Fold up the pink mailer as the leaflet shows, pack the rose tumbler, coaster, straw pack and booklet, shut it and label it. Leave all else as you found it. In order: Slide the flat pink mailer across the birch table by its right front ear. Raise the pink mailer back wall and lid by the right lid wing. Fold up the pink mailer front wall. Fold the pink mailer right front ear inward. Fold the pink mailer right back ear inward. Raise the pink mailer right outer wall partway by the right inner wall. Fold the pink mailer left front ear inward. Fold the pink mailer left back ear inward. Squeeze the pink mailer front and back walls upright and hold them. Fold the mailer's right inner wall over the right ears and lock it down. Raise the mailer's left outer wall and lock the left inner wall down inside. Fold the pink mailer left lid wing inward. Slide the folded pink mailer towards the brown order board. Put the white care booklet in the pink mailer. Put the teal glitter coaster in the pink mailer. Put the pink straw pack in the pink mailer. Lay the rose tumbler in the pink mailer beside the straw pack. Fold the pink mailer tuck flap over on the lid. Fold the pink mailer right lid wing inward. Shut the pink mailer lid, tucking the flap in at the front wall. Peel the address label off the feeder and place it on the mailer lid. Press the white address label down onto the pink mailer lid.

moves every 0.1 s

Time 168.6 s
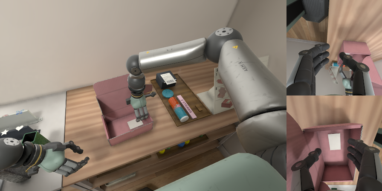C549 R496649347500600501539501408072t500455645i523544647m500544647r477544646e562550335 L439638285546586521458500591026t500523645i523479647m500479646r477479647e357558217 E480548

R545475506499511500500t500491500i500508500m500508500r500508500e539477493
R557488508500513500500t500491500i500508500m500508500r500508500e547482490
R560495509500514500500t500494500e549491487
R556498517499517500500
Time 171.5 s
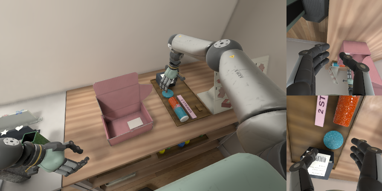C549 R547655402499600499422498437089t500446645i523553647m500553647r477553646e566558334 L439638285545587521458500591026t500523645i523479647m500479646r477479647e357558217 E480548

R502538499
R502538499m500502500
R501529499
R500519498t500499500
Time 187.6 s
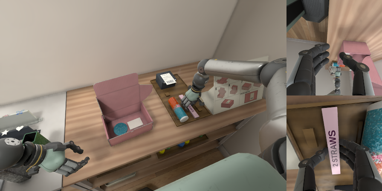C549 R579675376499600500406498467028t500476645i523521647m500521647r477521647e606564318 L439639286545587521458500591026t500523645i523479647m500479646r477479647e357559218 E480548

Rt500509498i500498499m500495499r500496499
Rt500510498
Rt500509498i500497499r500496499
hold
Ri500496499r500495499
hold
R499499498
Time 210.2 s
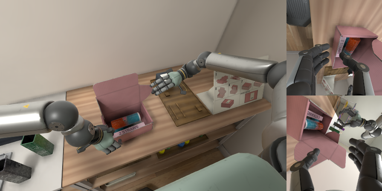C549 R516620359413530460494415448079t500451645i523547646m500548647r477548647e608563316 L469643307517593533456478587026t500523645i523479647m500479646r477479647e385558275 E480548

R492495510462511484500 L529504519503499509500e555484543
R492495510462511484500 L531503519503499509500e561477537
R492495510462510484500 L531503519503498509500e563475530
R492494510462510484500 L527505519502498508500e555485521
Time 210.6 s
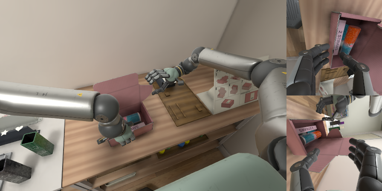C549 R513618364413526457469405507079t500451645i523547646m500548647r477548647e600566321 L482645316504593537457468585026t500523645i523479647m500479646r477479647e412549291 E480548

R491494510462510484500 L522508518502499506500e548489514
R490495509462510483500 L515511514502499504500e537494509
R490495509463510483500 L505514510e517503504
R492495507471508488500 L499512506
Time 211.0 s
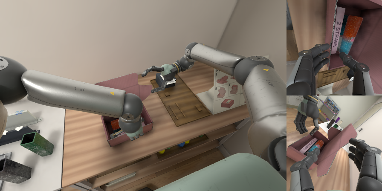C549 R510616369412522457454436561079t500451645i523547646m500548647r477548647e588567327 L489650323497592539458463583026t500523645i523479647m500479646r477479647e427547295 E480548

R495497502486504494500
hold
hold
hold
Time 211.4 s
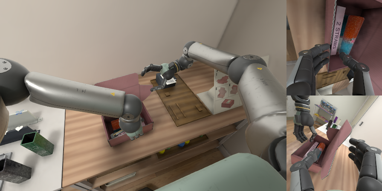C549 R509616371412521457453447571079t500451645i523547646m500548647r477548647e586567328 L489652324497592539458463583026t500523645i523479647m500479646r477479647e428548295 E480548

hold
hold
R497499497 L497500499
R497499496
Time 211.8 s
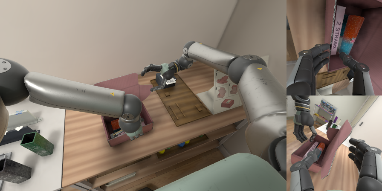C549 R509616371412521457453446570079t500451645i523547646m500548647r477548647e586567328 L489652324497592539458463583026t500523645i523479647m500479646r477479647e427548295 E480548

L499499498
hold
hold
R496499501 L501506499
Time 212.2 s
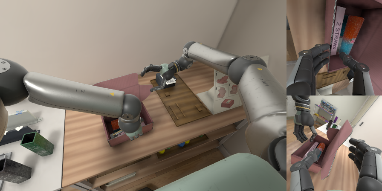C549 R509616370412521457453446570079t500451645i523547646m500548647r477548647e586568328 L489652324497592539458463583026t500523645i523479647m500479646r477479647e427548295 E480548

R492500505 L502513500
R490501507 L502517501
R491500507 L502515500500501501500t500499500i500502500m500501500r500503499
R491499506499501500500 L502509499t500495500i500505500m500504500r500506499
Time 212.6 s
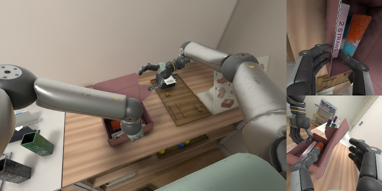C549 R506617374412521457453446570079t500451645i523547646m500548647r477548647e580566330 L490658324497592539459463583026t500523645i523479647m500479646r477480647e430553295 E480548

R490500504 Lr500505500
R485500497500500500500 Lt500495500i500505500m500504500r500504500
R478499491502500500500t500501500i500499500m500498500r500498500 Lt500495500i500505500m500504500r500504500
R475499488503500500500 Lt500495500i500505500m500504500r500501500
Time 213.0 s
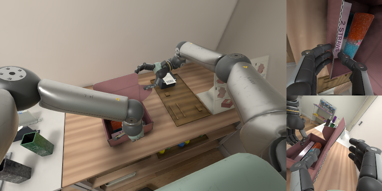C549 R499617374412521458454446570079t500451645i523547646m500548647r477547647e576568331 L490659324497592539460463584016t500517645i523484647m500484646r477484647e430553295 E480548

R478500488505500501500t500503500i500498500 Lt500495500i500500499m500504500
R487499491507500502500t500500501i500499500m500499500 L499500500t500495500i500499499m500504500
R497498494509499503500t500506500i500497500m500497500r500497500 L499501500t500495500m500499500
R500497495512499504500t500501500i500498500m500499500r500498500 L499501499t500495500m500499500
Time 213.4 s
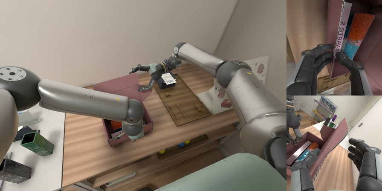C549 R493617372412523459455438564075t500453645i523546646m500546647r477546647e579573329 L490659324497592539459463584009t500512645i523484646m500486647r477485647e430553296 E480548

R500497494514499505500t500503500i500495500m500496500r500496500 L499502499t500495500
R501497494516499506500t500504500i500495500m500495500r500495500 Lt500495500
R501497494518499507500i500495500m500495500r500495500 Lt500494497i500503499m500504498r500504498
R501498493519499507500t500505500i500495500m500495500r500495500 Lt500486491i500509497m500510496r500510496
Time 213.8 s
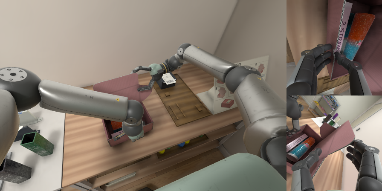C549 R494616370410525464460421546067t500457645i523541646m500541647r477541647e588576325 L490660324497592539459463584004t500506644i523484646m500485646r477485646e430554295 E480548

R502498492519499508500t500505500i500495500m500495500r500496500 Lt500477485i500514495m500515494r500515494
R502498492519499509500t500502500i500499500m500499500r500499500 Lt500476483i500514494m500516493r500516493
R502499492520499509500t500512498i500493499m500494499r500494499 Li500514495m500516494r500516494
R502501491520499509500t500523495i500487498m500489498r500488498
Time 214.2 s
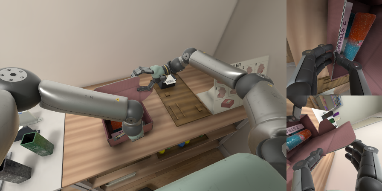C549 R495616368408523469470407520059t500460645i523539647m500537646r477537646e596580320 L490660324497592539459463584000t500504643i523488645m500488645r477488645e430554295 E480548

R503502491520498509500t500528493i500483498m500486498r500486498
R503502492520498508500t500520495i500485498m500492499r500492499 Lr500514494
R503503493521498508500t500514497i500483498m500493500r500494500
R503506493521498509500t500503500i500488499m500499501r500499501
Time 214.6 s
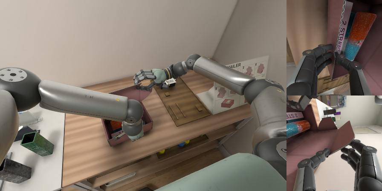C549 R496617365406521473481402491027t500480641i523536647m500525645r477524645e602582315 L490660324497592539459463584000t500505643i523488645m500488646r477488646e430554296 E480548

R503507493521497509500t500494502i500492499m500503501r500503501
R503509492521497508500t500484504i500498500m500509502r500509502
R503512493521498507500t500488504i500493500m500504501r500504501
R503516493521498506500t500485503i500495499m500505500r500505500
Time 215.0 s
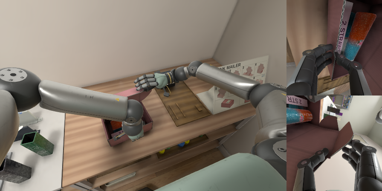C549 R497620362404517476493408461037t500474643i523536647m500530647r477530647e606583312 L490660325497592539459463584000t500505643i523488645m500488646r477488646e430554296 E480548

R502518492520497506500t500488502i500492499m500501500r500501500
R503521492518497506500t500488502i500492499e501501498
R503522492516498504500t500497501i500497499m500498500r500499500
R502518494511500501500t500504499
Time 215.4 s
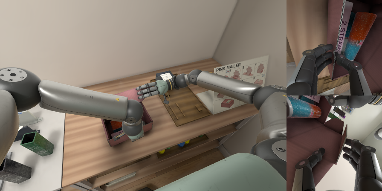C549 R498628359404516477502422437047t500465646i523535647m500531647r477531646e608584310 L490660324497592539459464584000t500504643i523488645m500488646r477488646e430554296 E480548

R500515495505501499500t500516496i500493498m500494499r500494499
R500515496499502497500t500526491i500486497m500488497r500488497
R500516496496502496500t500530487i500482496m500483495r500484496
R500515498496502496500t500519492i500485497m500484496r500486496
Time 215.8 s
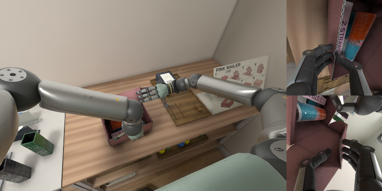C549 R499634358404519480498423436019t500488639i523525644m500525645r477525645e608585309 L490660325497592539459463584000t500505643i523488645m500488646r477488646e429554296 E480548

Rt500484506i500501502m500501501r500501501
Rm500508504r500505503
Rm500509504r500506503
Rt500490503m500505502
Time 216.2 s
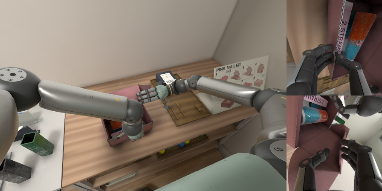C549 R499635358404520480497422437033t500476644i523525646m500527647r477527647e608585309 L490660324497592539459463584000t500504643i523488645m500488646r477488646e430554296 E480548

hold
R499499499500500500500r500499500 L499499499500500500500
Rm500498500r500498500 L499499498
R498500499500500499500 L499499498501500500500
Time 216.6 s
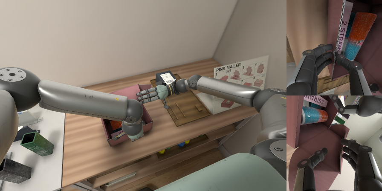C549 R499635358404519480497422437040t500473645i523526646m500530648r477529648e608585309 L490660324497592538459464584000t500504643i523488645m500488646r477488646e429554296 E480548

Rm500496499r500497499
Rm500496499r500496499 Lt500477485i500514494
R499499499m500495499r500495499 L499499498501500500500
hold
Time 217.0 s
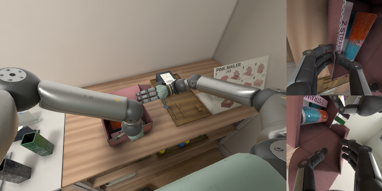C549 R499635358404520480496422438038t500473645i523526646m500528647r477528647e608585309 L490660324497592539459463584000t500505643i523488645m500488646r477488646e429554296 E480548

Rm500495499
Rr500495499 L499499498501500500500
Rm500495498
hold
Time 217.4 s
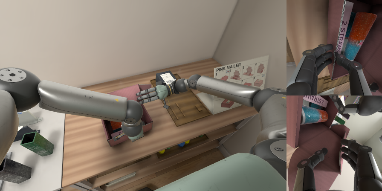C549 R499635358404520480496422438036t500473645i523526646m500526647r477527647e608585309 L490660324497592539459463584000t500505643i523488645m500488646r477488646e429554296 E480548

hold
hold
R515492497t500498500i500502500m500498499r500497498
R530485497501500500500t500495500i500505500m500503499r500501498
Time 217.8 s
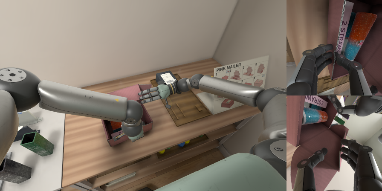C549 R504633358404521481496422437036t500472645i523527646m500526646r477525646e610584308 L490660324497592539459463584000t500505643i523488645m500488646r477488646e430554295 E480548

R538488502504498500500t500493500i500507500m500506500r500506499
R538496508509496501500m500507500r500507500
R528502511517493502500m500505501r500506501
R518507509523490502500
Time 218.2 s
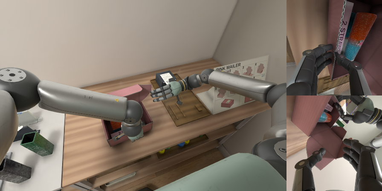C549 R517633361405523477503436424048t500466645i523533646m500532646r477532646e613578307 L490660324497592539459463584000t500505643i523488645m500488646r477488646e429554296 E480548

R513508508526489502500 L499498499
R513508507527489502500
R514508507527489502500
R514508507527489502500
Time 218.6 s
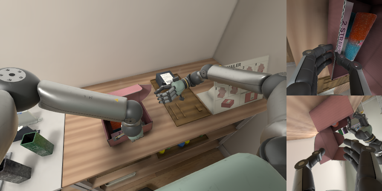C549 R524637365409531472519471406049t500466645i523533646m500533646r477533646e609572312 L490660324497592539459463584000t500505643i523488645m500488646r477488646e429554295 E480548

R513509507528489502500
R512508506526489502500
R508504503516493501500
R502500500
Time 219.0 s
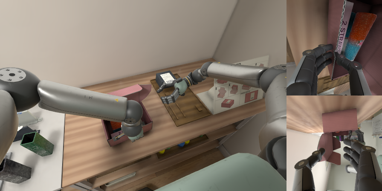C549 R529640367412537471531500405049t500466645i523533646m500533646r477533646e607568316 L490660324497592539459463584000t500505643i523488645m500488646r477488646e429554295 E480548

hold
hold
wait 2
R483499518
R468499534501498500500t500501500i500499500m500499500r500499500
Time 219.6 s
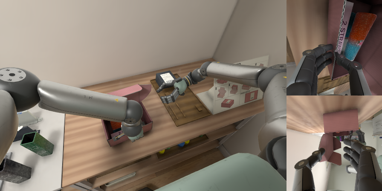C549 R527640371412537471531500405049t500466645i523533646m500533646r477533646e603569319 L490660324497592539459463584000t500505643i523488645m500488646r477488646e429554296 E480548

R463499521501497500500t500502500
R469499497500497499500t500507499i500497500m500497500r500497500
R486499479500497500500t500502500
R500498472500496500500t500504500i500497500m500497500
